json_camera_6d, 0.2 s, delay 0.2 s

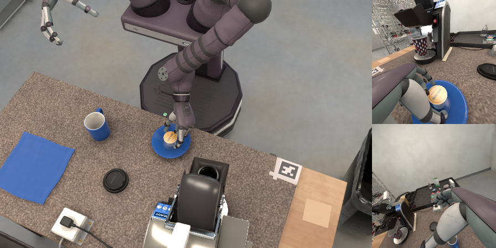R -319 -286 1064, 62 76 19, -69 65 -31, 114, tips 15 -24 137, 21 109 141, 4 109 141, -13 110 136, -28 111 118. L -55 51 1361, -35 69 64, -45 -72 53, 43, tips 15 -1 140, 15 -83 141, 7 -35 78, -9 -33 68, -22 -32 62. Camera 1993, -5 -50 -86
{"right": {"position": [-0.319, -0.286, 1.064], "rotation": [0.360, -0.065, -0.931, -0.694, 0.648, -0.314], "gripper": 0.114, "thumb": [0.015, -0.024, 0.137], "index": [0.021, 0.109, 0.141], "middle": [0.004, 0.109, 0.141], "ring": [-0.013, 0.110, 0.136], "little": [-0.028, 0.111, 0.118]}, "left": {"position": [-0.055, 0.051, 1.361], "rotation": [-0.821, 0.104, -0.561, -0.453, -0.717, 0.530], "gripper": 0.043, "thumb": [0.015, -0.001, 0.140], "index": [0.015, -0.083, 0.141], "middle": [0.007, -0.035, 0.078], "ring": [-0.009, -0.033, 0.068], "little": [-0.022, -0.032, 0.062]}}

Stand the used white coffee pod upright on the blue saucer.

{"right": {"position": [-0.319, -0.286, 1.064], "rotation": [0.360, -0.066, -0.931, -0.694, 0.648, -0.314], "gripper": 0.114, "thumb": [0.015, -0.024, 0.137], "index": [0.021, 0.109, 0.141], "middle": [0.004, 0.109, 0.141], "ring": [-0.013, 0.110, 0.136], "little": [-0.028, 0.111, 0.118]}, "left": {"position": [-0.055, 0.025, 1.327], "rotation": [-0.821, 0.104, -0.561, -0.453, -0.717, 0.530], "gripper": 0.047, "thumb": [0.015, 0.002, 0.140], "index": [0.015, -0.085, 0.140], "middle": [0.007, -0.035, 0.080], "ring": [-0.009, -0.032, 0.070], "little": [-0.022, -0.032, 0.062]}}
